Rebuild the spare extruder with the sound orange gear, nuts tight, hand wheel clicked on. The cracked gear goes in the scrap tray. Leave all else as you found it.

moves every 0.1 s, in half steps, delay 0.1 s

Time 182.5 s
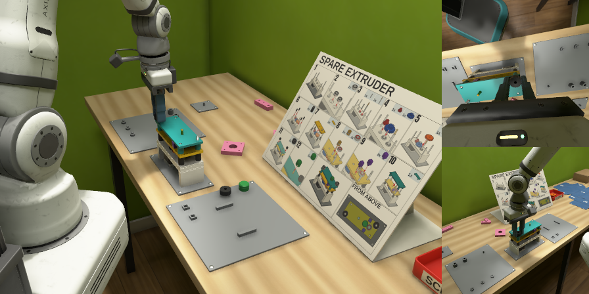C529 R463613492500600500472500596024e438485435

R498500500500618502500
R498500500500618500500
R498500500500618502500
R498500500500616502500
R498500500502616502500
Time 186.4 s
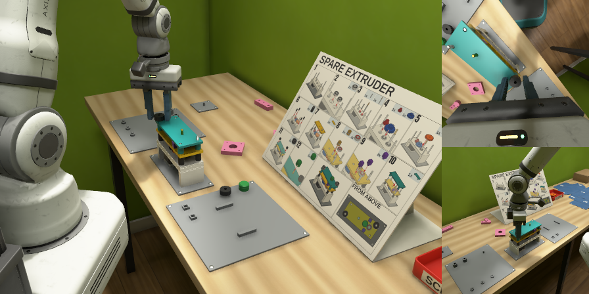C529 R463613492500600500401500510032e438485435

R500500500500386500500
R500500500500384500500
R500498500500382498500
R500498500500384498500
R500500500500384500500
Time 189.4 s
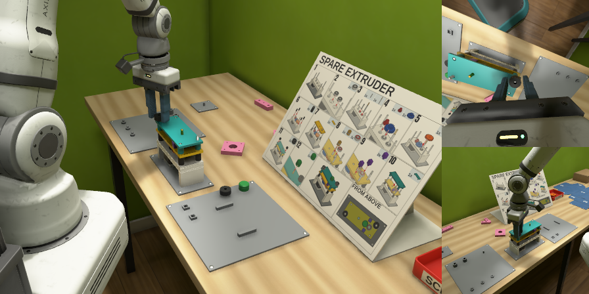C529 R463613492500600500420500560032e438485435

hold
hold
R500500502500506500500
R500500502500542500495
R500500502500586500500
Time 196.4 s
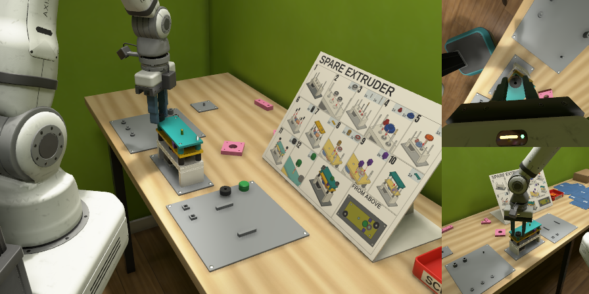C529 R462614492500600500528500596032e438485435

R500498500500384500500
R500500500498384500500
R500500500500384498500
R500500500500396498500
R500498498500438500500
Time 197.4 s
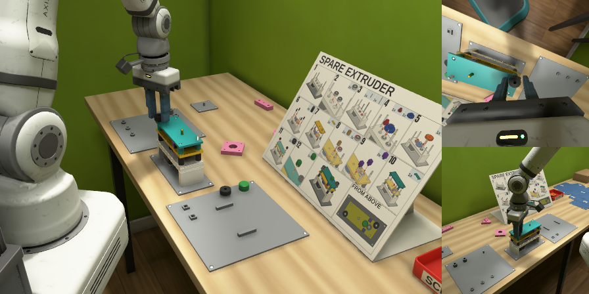C529 R463613492500600500420500560031e438485436

hold
hold
hold
R498500500500514500500
R498500500500556500500
R498500500500596500500
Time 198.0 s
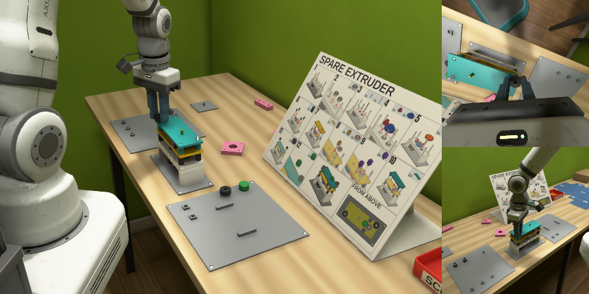C529 R463613492500600500422500562024e438485436

R498500500500614500500
R498500500500618500500
R498500500500618500500
R498500500500618502500
R498500500502618502500
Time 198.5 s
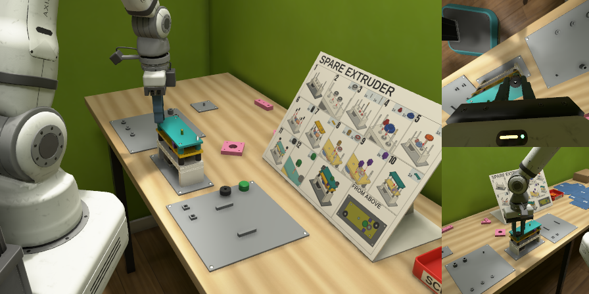C529 R463613492500600500505500600024e438485436

R498500500502618500500
R498500500500616500500
R498500500500616502500
R498500500502618502500
R498500500502614502500
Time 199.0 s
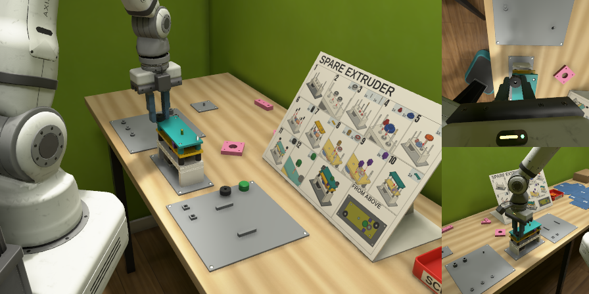C529 R463614492500600500589500546024e438485436

R498500500500602502500
R498500500500588502500
R498500500500572500500
R498500500500556500500
R498500500500532500500
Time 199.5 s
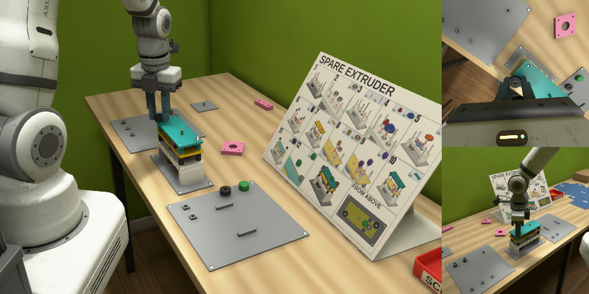C529 R463614492500600500593500464024e438485436

hold
hold
R500500500500500500500
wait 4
R500500500500500500515
hold
hold
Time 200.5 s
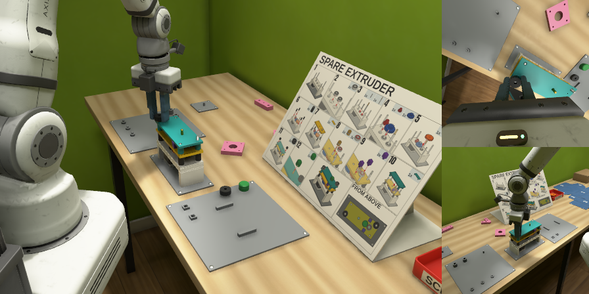C529 R463614492501600500588499452024e438485436

hold
hold
hold
R500488500
R498468498500500502500
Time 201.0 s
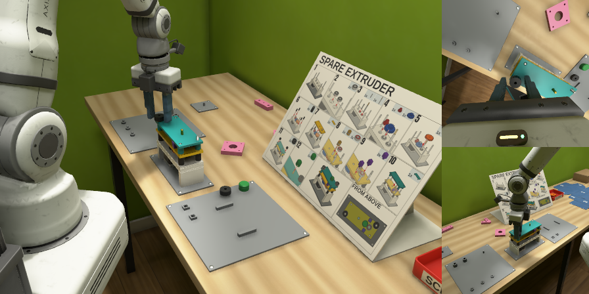C529 R463614492501600500588499452039e438485436

R506462490500496502500
R521470479500488500500
R539486463500478500500
R554494446500470500500
R567498435500466500500
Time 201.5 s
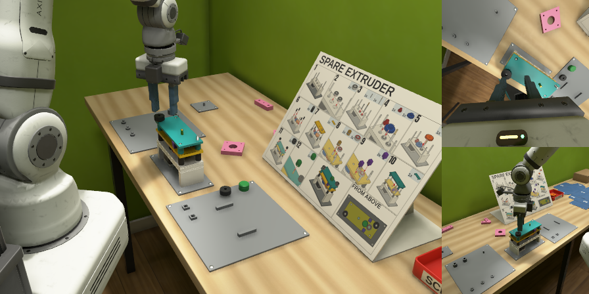C529 R468607487500600500593500462039e437483429

R571500431500462498500
R573500429498462498500
R573500429498462498500
R573502429498462498500
R573504429500462498500
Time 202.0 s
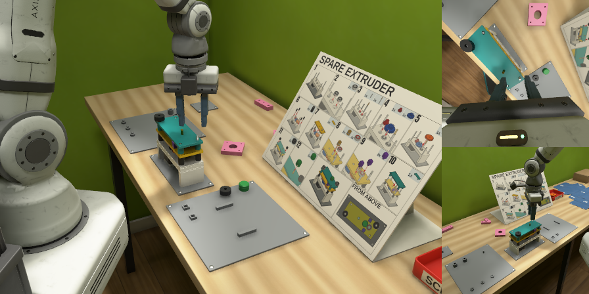C529 R486607469500600500600500495039e441482421

R569516433500462498500
R562536440498464498500
R548558456498464500500
R529576473498466500500
R515582487498468498500
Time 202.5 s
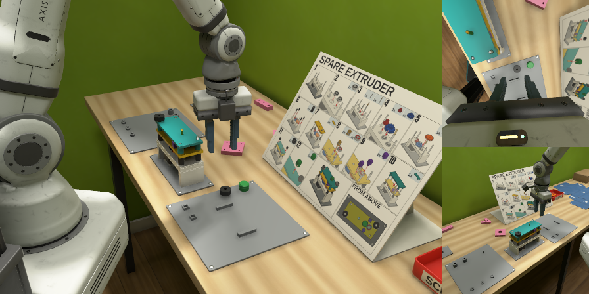C529 R501616454499600501596501528039e451484420

R504582494500470498500
R502570500500478498500
R500556500500488500500
R500536500
R500516500
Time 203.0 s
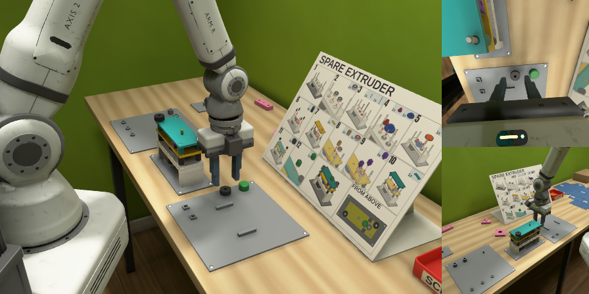C529 R502634453500600500589500546039e466492429

hold
hold
hold
hold
R498512500
R498524500
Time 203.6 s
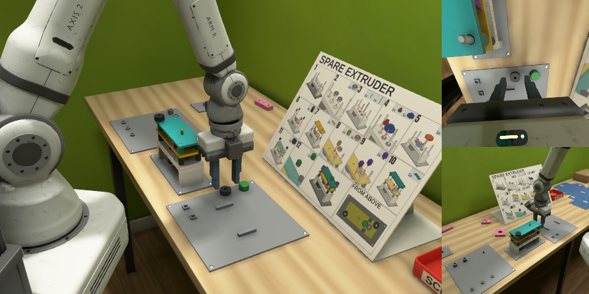C529 R502635453500600500589500546039e467493430

R500530500
R500526500
R500516498
hold
hold
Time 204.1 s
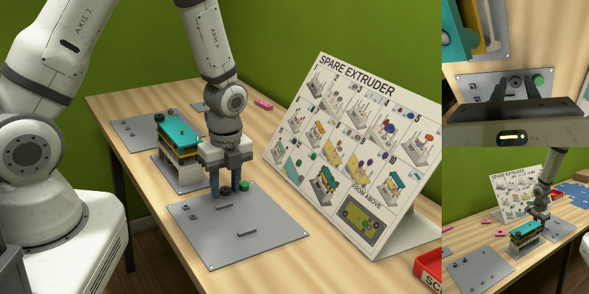C529 R502641453500600500589500546039e472497432

R500498500500500500480
hold
hold
hold
hold
hold
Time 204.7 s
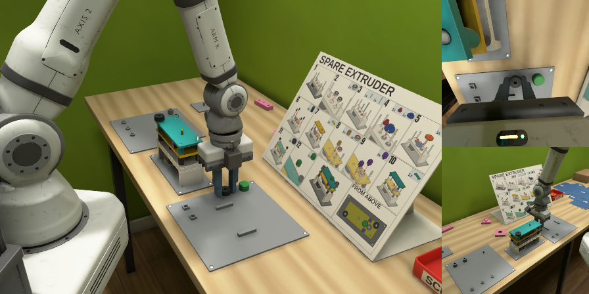C529 R502641453500600500589500546024e472497432

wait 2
R500476500
R500452500500498500500
R498436500500484498500
R498432500500470500500
R500430500500462500500
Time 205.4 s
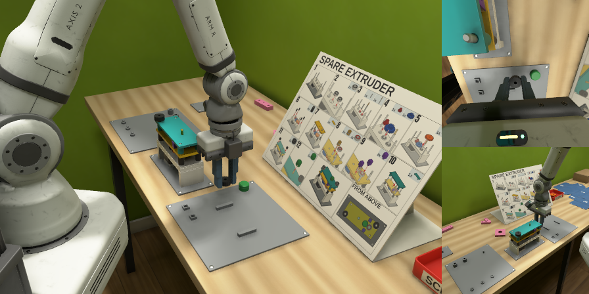C529 R502633453500600500587500549024e466492428

R500430500500462500500
R496432504500462500500
R490434510498460500500
R479442519498460500500
R471450529500462500500
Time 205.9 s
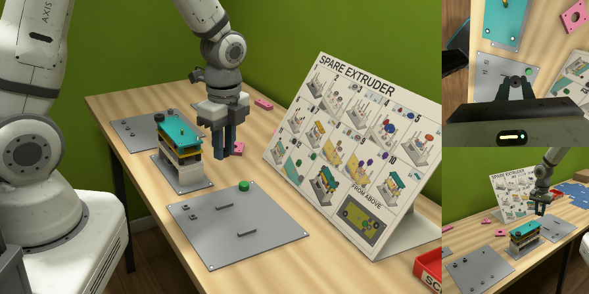C529 R501615454500600500565500576024e452484420

R462464539500462500500
R454478544500462500500
R452492546500462502500
R456500542500464502500
R471514529502472500500
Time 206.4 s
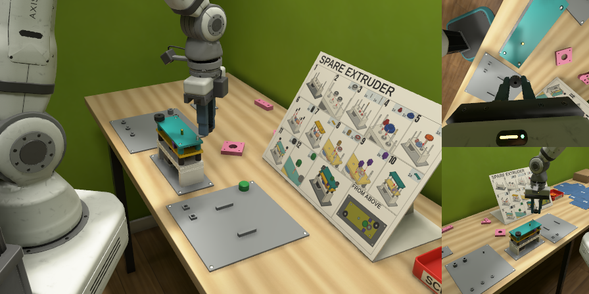C529 R491607463500600499535500594024e443481419

R483522515502482500500
R494518506500490500500
hold
R500500500500500500500
hold
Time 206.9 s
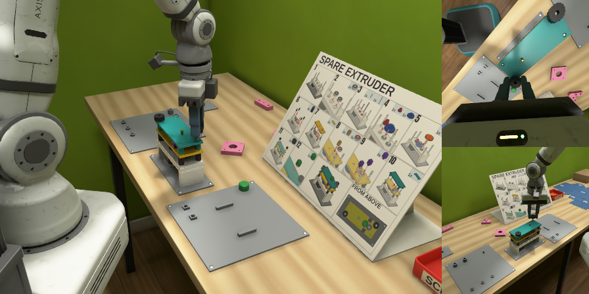C529 R487610468500600500519500598024e444482422

R500500500
R500504500
R500508500
R500510500
R500510500
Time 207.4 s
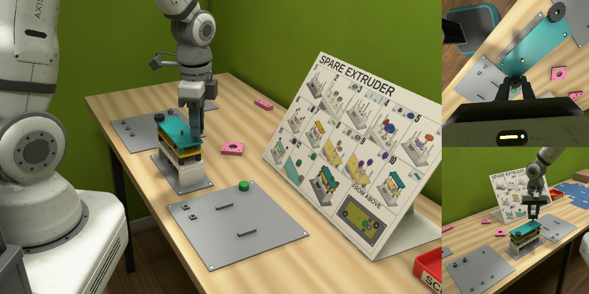C529 R487611468500600500520500598024e444482423

R500510500
R500510500
R500506500
hold
hold
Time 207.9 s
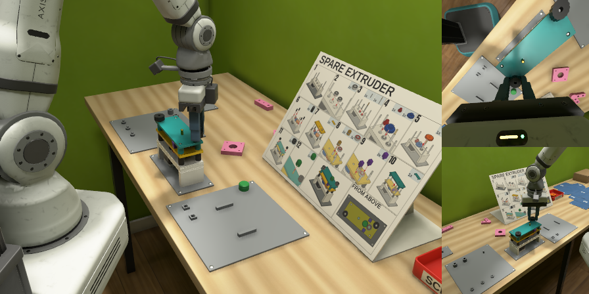C529 R487613468500600500520500598024e445483424

R500502500500544500500
R500502500502586500500
R500502500502606500500
R500502500502610500500
R500502500500610502500
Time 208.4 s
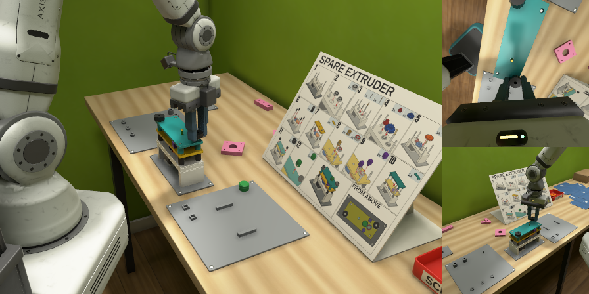C529 R487613468500600500570500571024e445483424

R500502500502610502500
R500502500502610500500
R500502500500610500500
R500502500500610502500
R500502500502610502500
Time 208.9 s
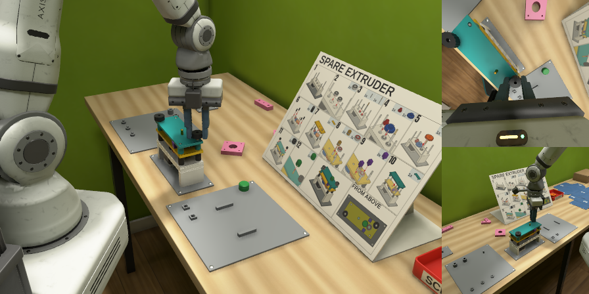C529 R487613468500600500598500482024e445483424

R500502500500610500500
R500502500500610500500
R500502500502610502500
R500502500502610502500
R500502500500610502500
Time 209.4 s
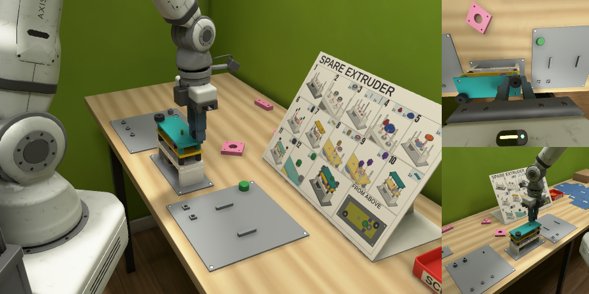C529 R487613468500600500540500408024e445483424

R500502500500610500500
R500502500502610500500
R500502498502610500500
R500502498502610502500
R500502498500610502500
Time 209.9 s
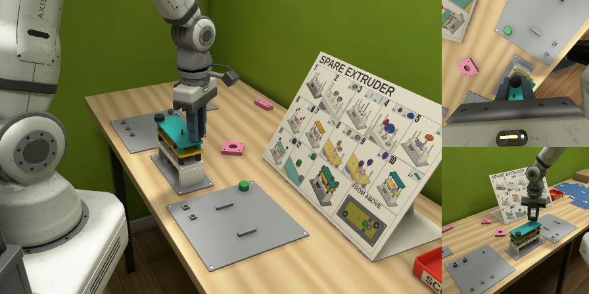C529 R487613468500600500447500416024e445483424

R500502498500610500500
R500502498500610500500
R500502498500610500500
R500502498500610500500
R500502498500608502500
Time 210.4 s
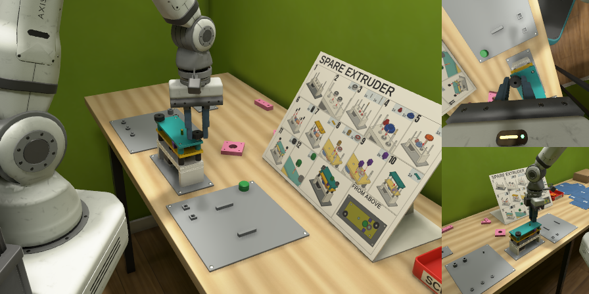C529 R487613468500600500400500497024e445483424

R500502498500602502500
R500502498500566500500
R500502500500528500500
hold
hold
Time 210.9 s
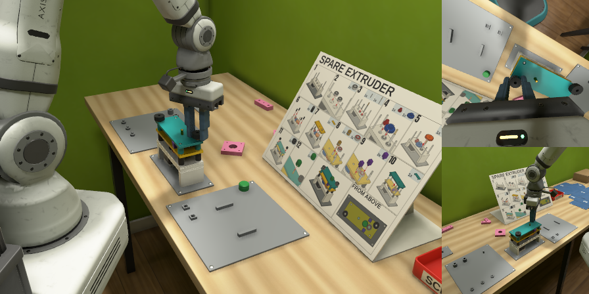C529 R487613468500600500415500553024e446483424

R500500500
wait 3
R500500500500500500510
R500500500500500500508
hold
hold
R500500500500498500500
R500500500500462500500
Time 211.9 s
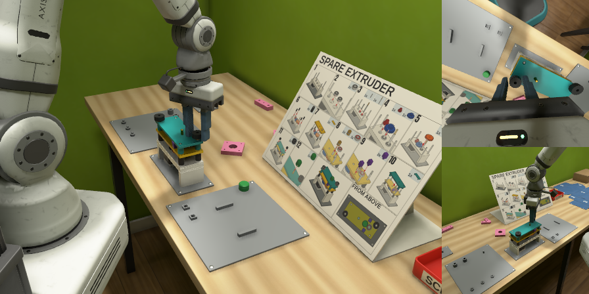C529 R487613468500600500415500553032e446483424

R500500500500418500500
R500500498500392500500
R500500498500386500500
R500500500500384500500
R500500500500384500500
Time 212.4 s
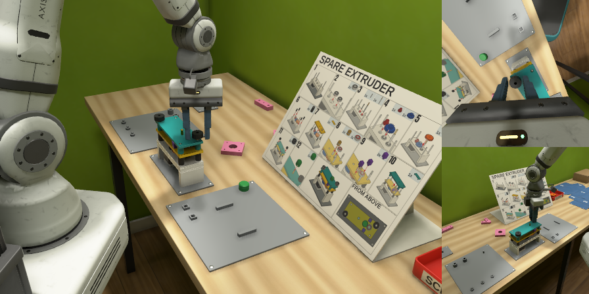C529 R487613468500600500401500487032e446483424

R500500500500384498500
R500498500500384498500
R500498500500382500500
R500500500498382500500
R500500500498384500500
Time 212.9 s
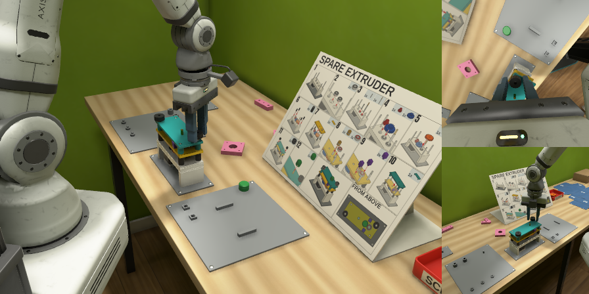C529 R487613468500600500462500408032e445483424

R500500500500384500500
R500498500500384500500
R500498500500384498500
R500498500500384498500
R500500500500384500500
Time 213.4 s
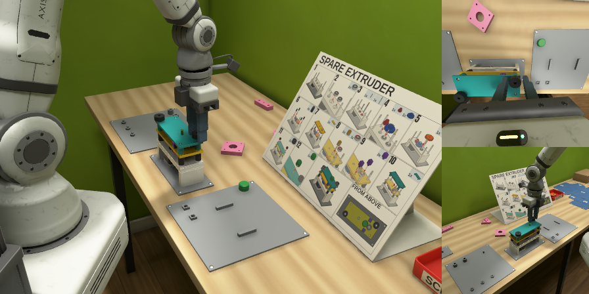C529 R487613468500600500561500421032e445483424

R500500500498384500500
R500500500498384498500
R500500500500384498500
R500500498500384500500
R500500498500384500500
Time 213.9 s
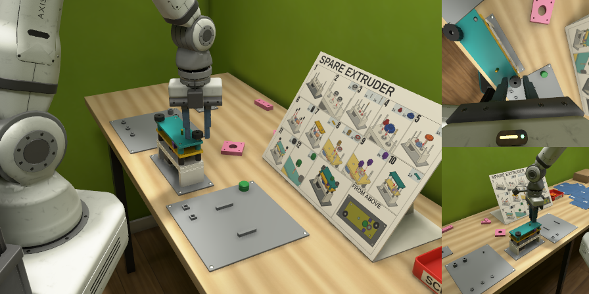C529 R487613468500600500599500513032e445483424

R500498500500384500500
R500498500500384498500
R500498500500384498500
R500500500498384498500
R500500500498384500500
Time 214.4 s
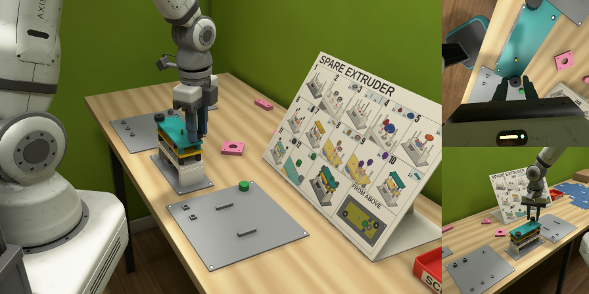C529 R487613468500600500539499592032e445483424

R500500500500384500500
R500498500500386500500
R500498500500420500500
R500500500500466500500
hold
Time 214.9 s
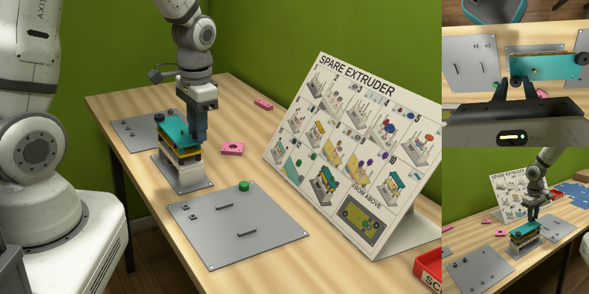C529 R487613468500600500447500585032e445483424

R500500500500500500487
hold
hold
hold
hold
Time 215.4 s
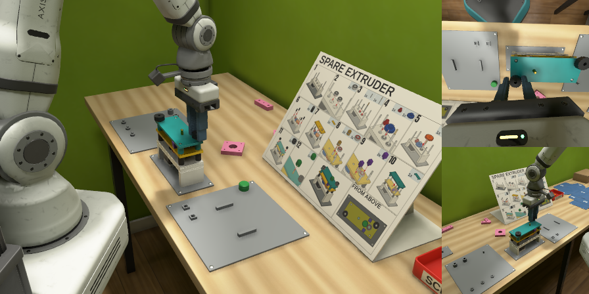C529 R487613468500600500445500583025e445483424

hold
R500500500500504500494
R500500498500538500500
R500500500500582500500
R500500500500608500500
R500500500500616500500
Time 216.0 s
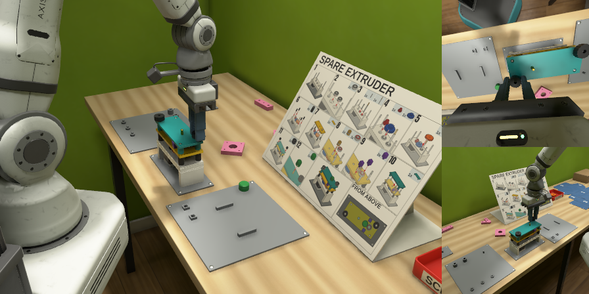C529 R487613468500600500470500595024e445483424

R500500500502616500500
R500500500502616500500
R500500500502616500500
R500500500500616502500
R500500500502616502500
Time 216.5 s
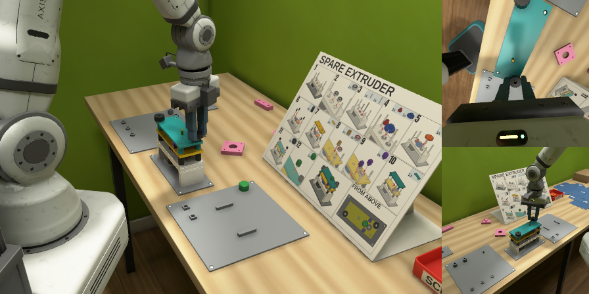C529 R487613468500600500567500574024e445483424

R500500500502616500500
R500500500500616500500
R500500500500616500500
R500500500500618500500
R500500500500616502500
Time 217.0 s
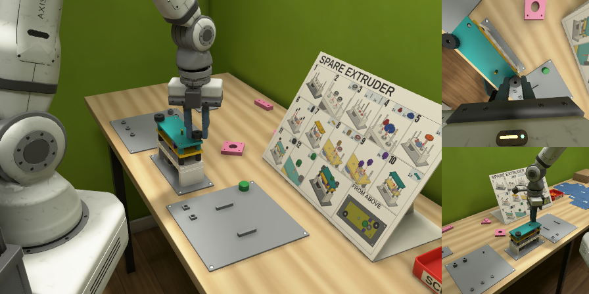C529 R487613468500600500598500480024e445483424

R500500500502616502500
R500500500502616500500
R500500500502616500500
R500500500500616502500
R500500500500618502500
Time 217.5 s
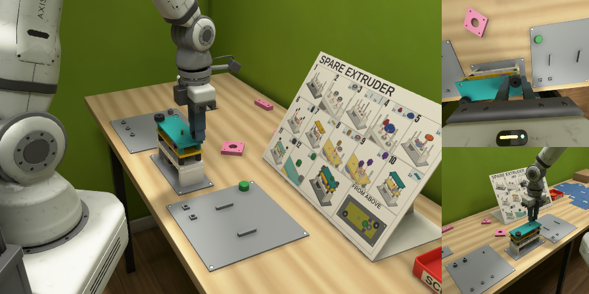C529 R487613468500600500532500405024e445483424

R500500500502618500500
R500500500502616500500
R500500500502616500500
R500500498502616500500
R500500498502616500500
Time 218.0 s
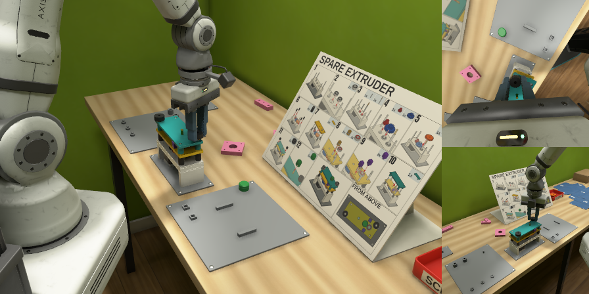C529 R487613468500600500433500425024e445483424

R500500498502616500500
R500500498500616500500
R500500498500616500500
R500500498500614500500
R500500498500580502500
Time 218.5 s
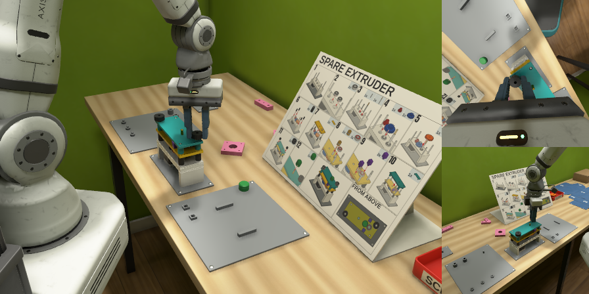C529 R487613468500600500402500520024e445483424

hold
R500500498500506500500
R500500498500500500500
hold
R500500498500500500510
R500500498500500500508
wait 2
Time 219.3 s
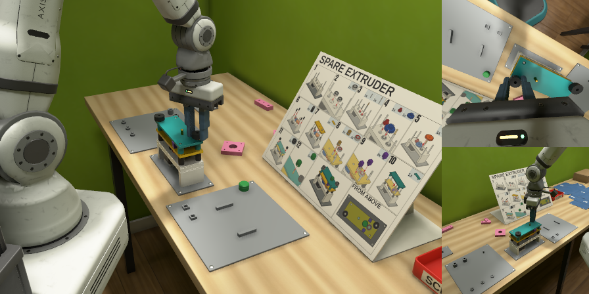C529 R487613468500600500415500553024e445483424

hold
hold
R500498500500496500500
R500498502500462500500
R500500500500418500500
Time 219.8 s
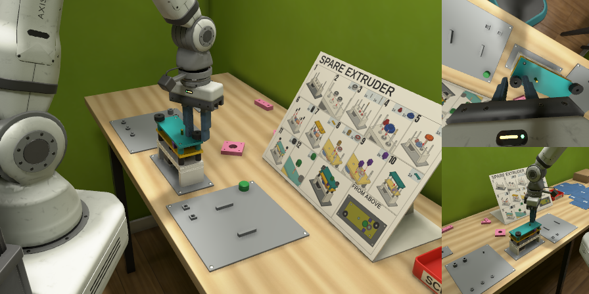C529 R487613467500600500415500553032e445483424

R500500500500390500500
R500500500500384498500
R500500500500384498500
R500500500498384500500
R500500500498384500500
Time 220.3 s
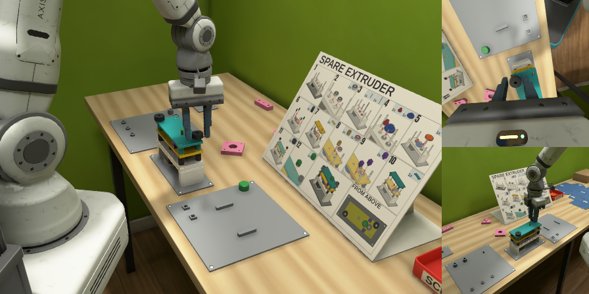C529 R487613468500600500406500466032e445483424

R500500500500384500500
R500500500500384500500
R500500500500384500500
R500500500500384500500
R500498500500384498500
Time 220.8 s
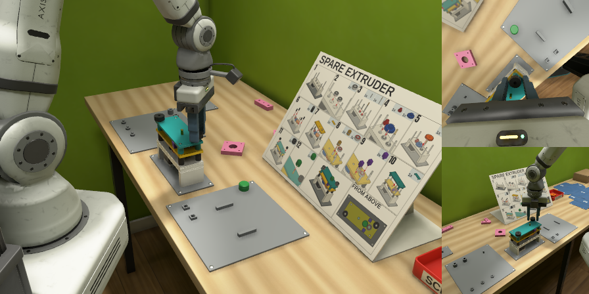C529 R487613468500600500482500402032e446483424

R500498500500384498500
R500500500500384500500
R500500500498384500500
R500500500498384498500
R500500500500384498500
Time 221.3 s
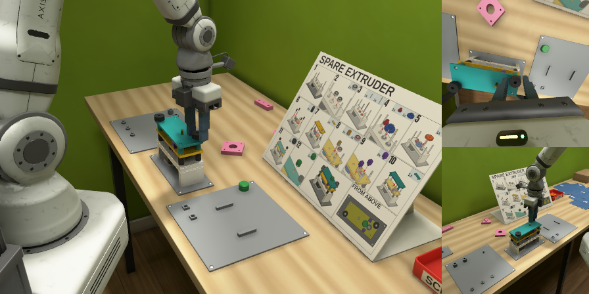C529 R487613468500600500576500435032e445483424

R500500500500384500500
R500500498500384500500
R500500500498384500500
R500498500498384498500
R500500500500384498500
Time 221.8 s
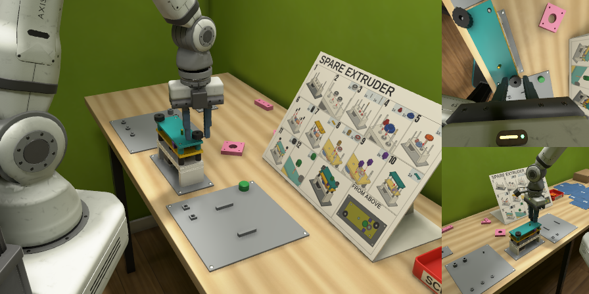C529 R487613467500600500595500533032e445483424

R500500500500384500500
R500500500500384500500
R500500500500384500500
R500500500500384500500
R500498500500384498500
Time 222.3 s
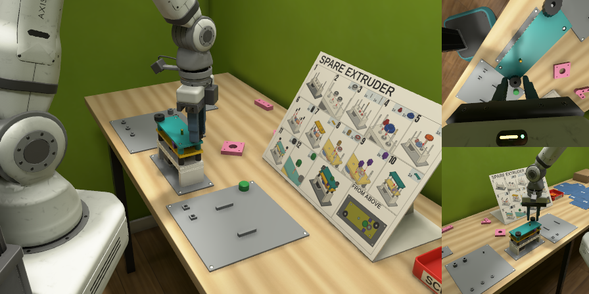C529 R487613468500600500519500598032e445483424

R500500500500388498500
R500500500500422500500
R500500500500466500500
R500500500500492500500
R500498498500500500487
